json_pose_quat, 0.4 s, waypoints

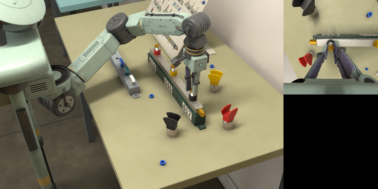R 687 -203 127, 0 0 -100, 1 100 0, 17. Base. Camera 170 -1153 921, 25 75 -61, 93 -35 -5
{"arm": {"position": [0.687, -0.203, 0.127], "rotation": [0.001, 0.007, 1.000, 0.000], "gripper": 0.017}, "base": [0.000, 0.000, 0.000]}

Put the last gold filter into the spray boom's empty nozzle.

{"arm": {"position": [0.687, -0.203, 0.126], "rotation": [0.001, 0.000, 1.000, 0.000], "gripper": 0.027}}
